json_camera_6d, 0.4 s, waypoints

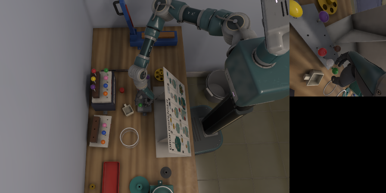R -20 40 1238, -38 77 51, 88 12 47, 39, tips 15 19 125, 24 73 125, 7 74 126, -10 40 66, -21 40 59. Camera 1268, 1 -34 -94
{"arm": {"position": [-0.020, 0.040, 1.238], "rotation": [-0.302, -0.622, 0.723, 0.876, 0.117, 0.467], "gripper": 0.039, "thumb": [0.015, 0.019, 0.125], "index": [0.024, 0.073, 0.125], "middle": [0.007, 0.074, 0.126], "ring": [-0.010, 0.040, 0.066], "little": [-0.021, 0.040, 0.059]}}

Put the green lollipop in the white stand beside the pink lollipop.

{"arm": {"position": [-0.021, 0.043, 1.239], "rotation": [-0.301, -0.622, 0.723, 0.876, 0.119, 0.467], "gripper": 0.039, "thumb": [0.015, 0.019, 0.124], "index": [0.024, 0.074, 0.125], "middle": [0.006, 0.074, 0.126], "ring": [-0.010, 0.040, 0.066], "little": [-0.021, 0.039, 0.059]}}
